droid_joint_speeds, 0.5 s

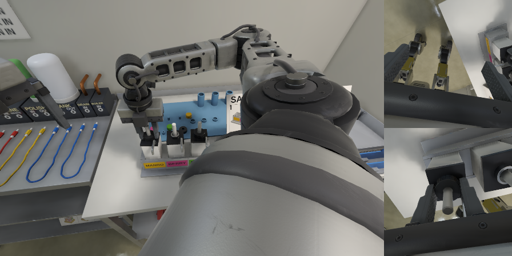R joints 76 72 -83 120 -97 87 105, 364 -297 164, 0 0 -100, -84 -55 0, 35. L joints 117 -1 -99 80 -62 87 -102, 396 -78 335, 0 0 -100, 0 -100 0, 110. Torso joints 464. Base. Head -61 46. Camera 80 -70 539, 34 -61 -72, -87 -49 0

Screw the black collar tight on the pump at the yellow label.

[-0.01, 0.00, 0.02, 0.00, 0.00, 0.00, 0.25, 0.76, 0.00, 0.00, 0.00, 0.00, 0.00, 0.00, 0.00, 0.00, 0.000, 0.000, 0.000, 0.000, 0.00, 0.00]
